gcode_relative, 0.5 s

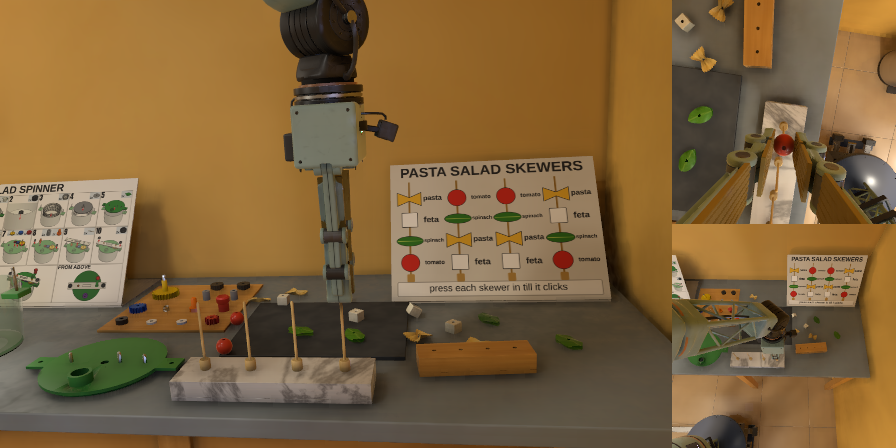R 709 178 166, 0 0 -100, -55 -84 0, 25. Base. Camera 405 -496 404, 40 89 -21, 90 -42 -6

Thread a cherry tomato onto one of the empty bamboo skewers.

G91 G1 X-0.1 Y0.1 Z-61.3 A0.0 B0.0 C0.0 S0.0
